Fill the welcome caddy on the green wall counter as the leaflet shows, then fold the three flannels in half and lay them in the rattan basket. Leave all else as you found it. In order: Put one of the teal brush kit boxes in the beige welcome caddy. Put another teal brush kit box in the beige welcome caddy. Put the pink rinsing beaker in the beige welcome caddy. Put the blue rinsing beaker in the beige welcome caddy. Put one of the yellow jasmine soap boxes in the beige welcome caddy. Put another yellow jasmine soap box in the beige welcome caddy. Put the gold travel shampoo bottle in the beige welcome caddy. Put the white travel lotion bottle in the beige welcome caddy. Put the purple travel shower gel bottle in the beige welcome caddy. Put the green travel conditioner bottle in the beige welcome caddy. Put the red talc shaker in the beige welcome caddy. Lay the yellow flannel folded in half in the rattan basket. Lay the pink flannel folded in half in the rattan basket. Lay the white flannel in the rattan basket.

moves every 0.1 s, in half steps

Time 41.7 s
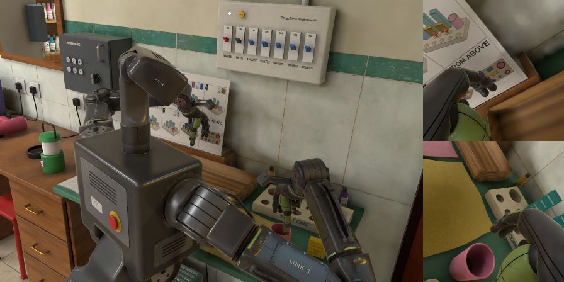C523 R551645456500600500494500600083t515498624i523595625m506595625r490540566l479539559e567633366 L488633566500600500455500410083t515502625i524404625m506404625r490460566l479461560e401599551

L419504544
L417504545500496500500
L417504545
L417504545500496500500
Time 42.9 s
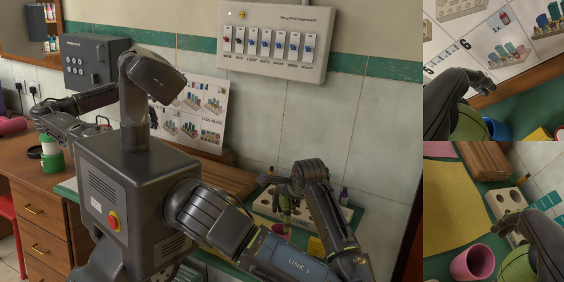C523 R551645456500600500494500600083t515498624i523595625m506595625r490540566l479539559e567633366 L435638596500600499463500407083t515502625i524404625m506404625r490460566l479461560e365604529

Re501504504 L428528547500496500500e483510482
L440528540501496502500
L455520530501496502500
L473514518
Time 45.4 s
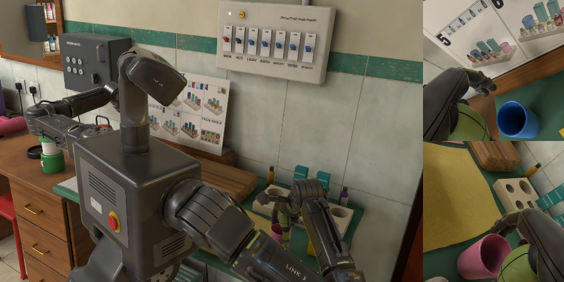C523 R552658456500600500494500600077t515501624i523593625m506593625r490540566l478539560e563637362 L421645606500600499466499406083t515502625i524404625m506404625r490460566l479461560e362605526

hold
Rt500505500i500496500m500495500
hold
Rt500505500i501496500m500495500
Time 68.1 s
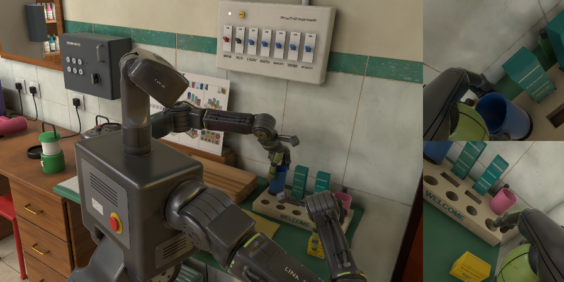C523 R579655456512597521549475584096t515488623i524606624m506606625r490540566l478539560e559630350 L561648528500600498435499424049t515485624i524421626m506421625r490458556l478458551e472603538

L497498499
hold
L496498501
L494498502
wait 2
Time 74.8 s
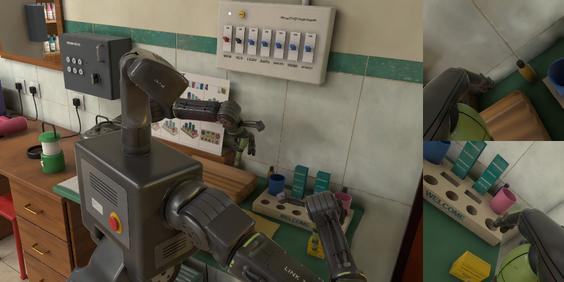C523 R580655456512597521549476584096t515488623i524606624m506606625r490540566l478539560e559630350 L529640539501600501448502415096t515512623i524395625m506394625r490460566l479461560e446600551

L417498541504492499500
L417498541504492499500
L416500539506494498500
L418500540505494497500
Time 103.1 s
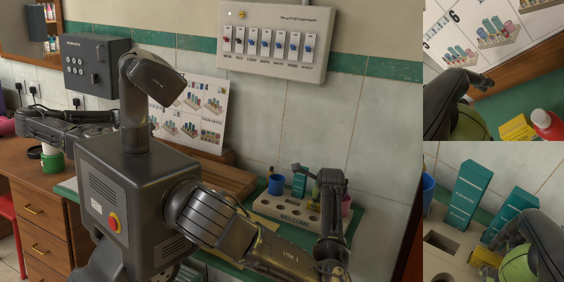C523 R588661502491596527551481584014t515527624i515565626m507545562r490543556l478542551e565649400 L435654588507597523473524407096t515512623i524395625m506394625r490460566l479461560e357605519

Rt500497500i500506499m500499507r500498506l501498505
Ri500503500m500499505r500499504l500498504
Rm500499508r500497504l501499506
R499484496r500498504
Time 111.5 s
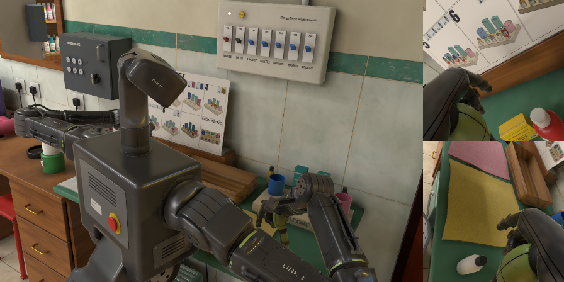C523 R541648440500600500454500589072t515488623i515605623m507543574r490540566l479539559e560625349 L435655588507597523473524407056t515502625i515407626m506456575r490460566l479461560e357605519

L501510497i500514500
L502512496503500501500t500492499i500512500
L502512496504500499500t500490499i500512500
L502512496t500488499i500512500
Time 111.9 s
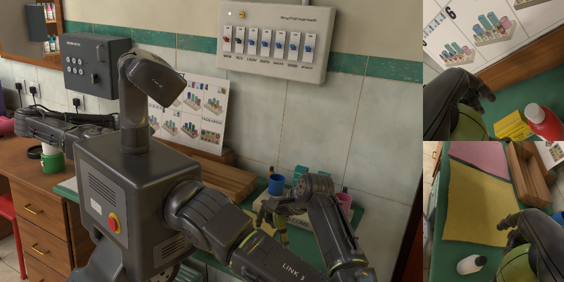C523 R541648440500600500454500589072t515488623i515605623m507543574r490540566l479539559e560625349 L435657588507596525473526407034t515489624i515423625m506456575r490460566l479461560e357605519

L501512497502500499500t500488500i500505500
L502512499t500499500i499500500
L502512499t500498500i500505499m500500499r500500499l500500499
L502512499t500498500i500503500r500499500l500501500
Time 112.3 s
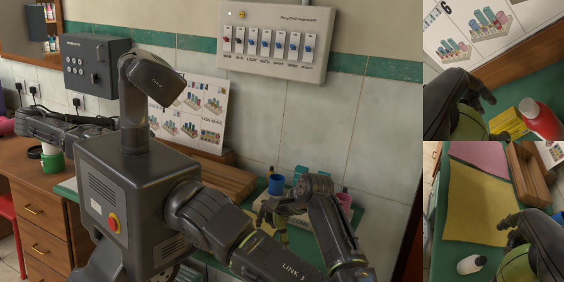C523 R541648440500600500454500589072t515488623i515605623m507543574r490540566l479539559e560625349 L436660587508596526474527407025t515483624i515428625m506456574r490460566l479461559e357605519

L502512499t500496500i500502500
L502512499t500499500l500500501
L502514499t500495499i500505499r500500499l500499499
L500512500t500498500i499500500m500500501r500501500l500499500
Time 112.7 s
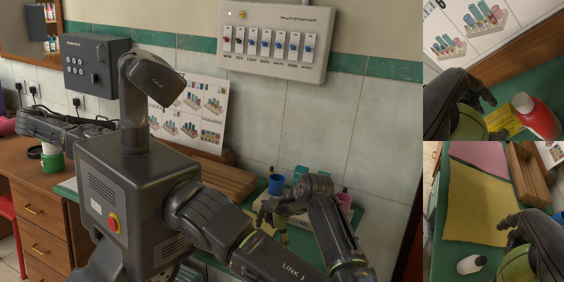C523 R541648440500600500454500589072t515488623i515605623m507543574r490540566l479539559e560625349 L436664587508596526474527407020t515478624i515431625m506456574r490459566l478461559e357605520

L500510500t500496500i500503500m499500500
L500506500t500502501i500498501
Lt500501500
Lt500501500i500498500m500500501
Lt500495500i500506500
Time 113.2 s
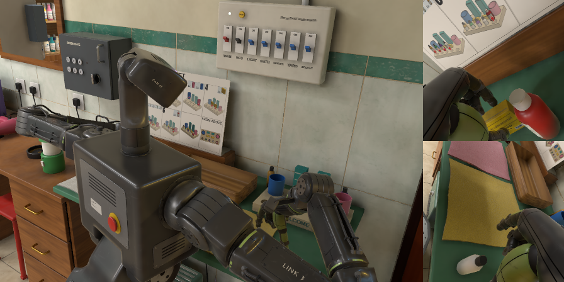C523 R541648440500600500454500589072t515488623i515605623m507543574r490540566l479539559e560625349 L436665587508596526474527407020t515478624i515429626m506457574r490460566l478460560e358605520

Li500506500
Lt500495500
Lt500496500i500506500
Lt500496500i500506500
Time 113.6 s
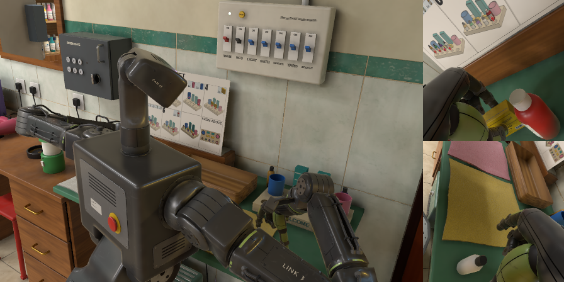C523 R541648440500600500454500589072t515488623i515605623m507543574r490540566l479539559e560625349 L436665587508596526474527407011t515473624i516435626m506457575r490460566l478460560e358605520

Lt499496500i500506500
Lt499500500i500503499
Lt500495499i501507498m500500499r500499499l501500499
Lt501490497i502511496m500500497r500500497l501500498
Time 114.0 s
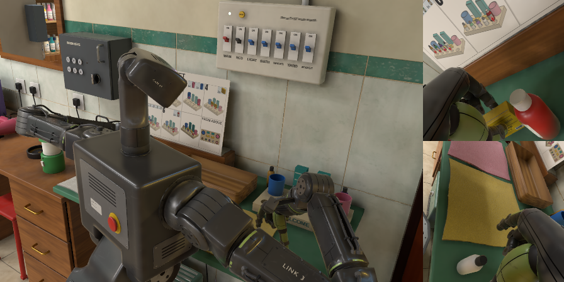C523 R541648440500600500454500589072t515488623i515605623m507543574r490540566l479539559e560625349 L436665587508596526474527407009t515472625i516439626m506456575r490460566l479460559e358605520

Lt502486496i502513496l501500497
Li502512496m500500497r500500497
Lt502486496i502512496m500500497r500500497l500500498
Lt501486496m500500497r500500497l500500498
Lm500500497r500500497l500500498
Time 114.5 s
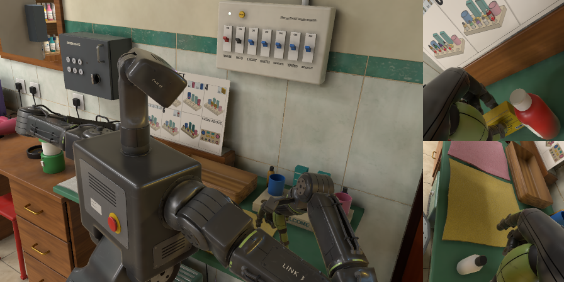C523 R541648440500600500454500589072t515488623i515605623m507543574r490540566l479539559e560625349 L436665587508596526474527407007t515470624i516440625m506456569r490460561l479460555e358605520

hold
Lm500500497r500499497l500499498
hold
Lm500500497l500499498
hold
Lt502487496m500500497r500499499l500499498
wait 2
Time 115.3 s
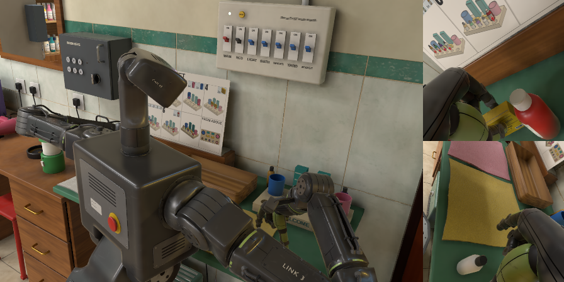C523 R541648440500600500454500589072t515488623i515605623m507543574r490540566l479539559e560625349 L436665587508596526474527407007t515470624i516440625m506456563r490459557l478458551e358605520

Lm500499499r499499499
hold
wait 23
L502496499
L500478500
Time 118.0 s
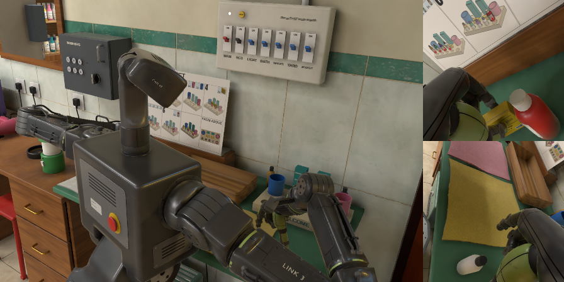C523 R541648440500600500454500589072t515488623i515605623m507543574r490540566l479539559e560625349 L436664587508596526474527407008t516470624i516440625m506455562r490458556l478458551e358605520

L498456501
L497434499
L502420496
L517422486499506498500
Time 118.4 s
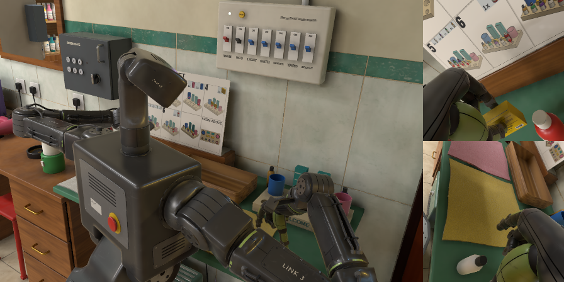C523 R541648440500600500454500589072t515488623i515605623m507543574r490540566l479539559e560625349 L436650587508596526473527408008t516470624i516440625m506455562r490458556l478458551e356605518

L535432477498512497500e504508507
L550444467498514497500t502486496r500499500
L560454460497514495500
L567472456496510498500
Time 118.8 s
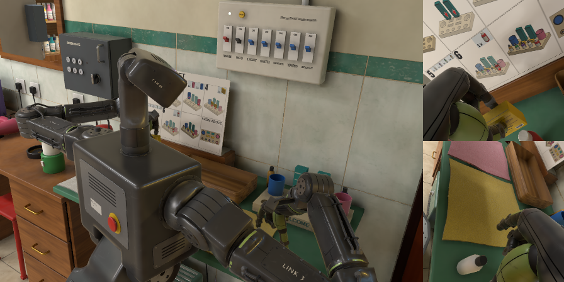C523 R541648440500600500454500589072t515488623i515605623m507543574r490540566l479539559e560625349 L447638579514596523465526410008t516470624i516440625m506455562r490457556l478458551e358605521

L573488451498506501500
L576498452501504502500
L576500452500504500500
L576500452498504501500
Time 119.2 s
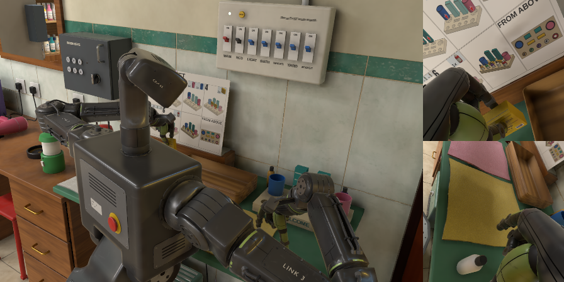C523 R542648440500600500454500589072t515488623i515605623m507543574r490540566l479539559e561625349 L463638569513597522462526411008t516470624i516440625m506455562r490457556l478458551e368605533

L576500452498504501500
L576500452498504501500
Re500498500 L576500452501504502500e590494553
L575500450501506502500
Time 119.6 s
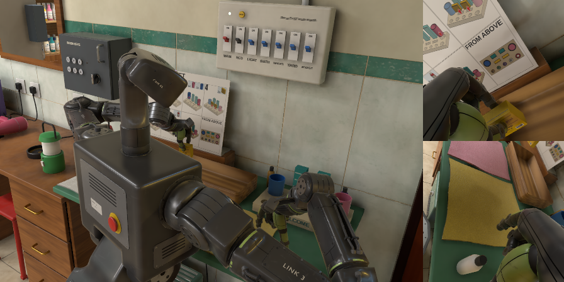C523 R542649440500600500454500589072t515488623i515605623m507543574r490540566l479539559e561625349 L480639558513597522459525413008t516470624i516440625m506455562r490457556l478458551e387605546

L575498450
L575500450498504501500
L575500450
L573500451501504502500
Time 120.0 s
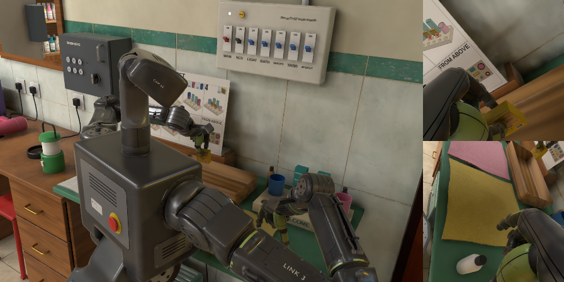C523 R542649440500600500454500589072t515488623i515605623m507543574r490540566l479539559e561624349 L497639547513597521456524414008t516470624i516440625m506455562r490457556l478458551e410605553

L573500451501504502500e605492510
L573500451500504500500
L573498451500504500500
L573500451500504500500
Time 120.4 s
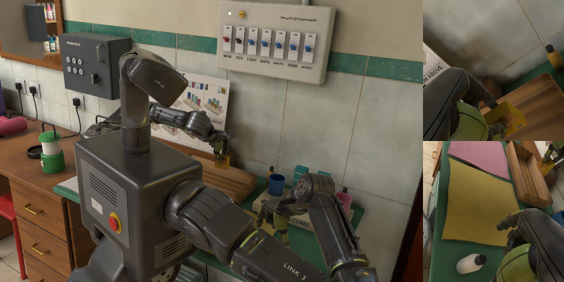C523 R542649440500600500454500589072t515488623i515605623m507543574r490540566l479539559e560624349 L514639537512597520453524415008t516470624i516440625m506455562r490457556l478458551e433604554

L573498451500504500500
R497498499 L572500450500504500500e590496476
Re499502498 L571500451500504500500e584490468
L572500453500506500500
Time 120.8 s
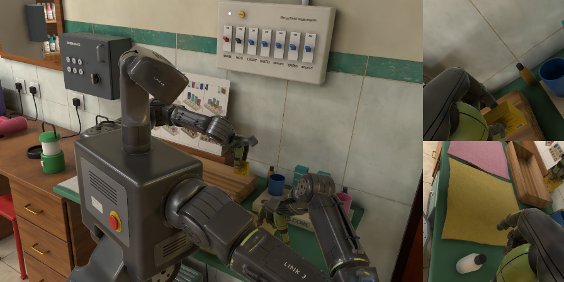C523 R542649440500600500454500589072t515488623i515605623m507543574r490540566l479539559e560623349 L530640526512597520450523416008t516470624i516440625m506455562r490457556l478458551e453603549

L572500453
L573500454500504500500
L573508459
L574514460e566502451
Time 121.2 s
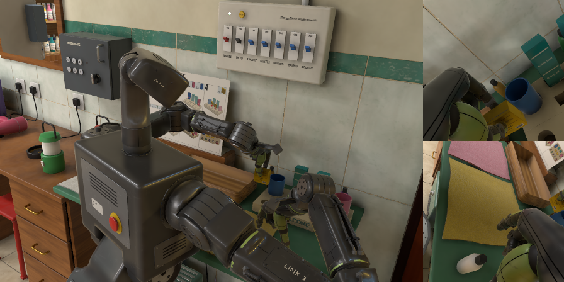C523 R542649440500600500454500589072t515488623i515605623m507543574r490540566l479539559e560624349 L547641516511597519448523417008t516470624i516440625m506455562r490457556l478458551e469604540

L574516463e561502450
L575516465499502498500e557506448
L573520469
L568530484
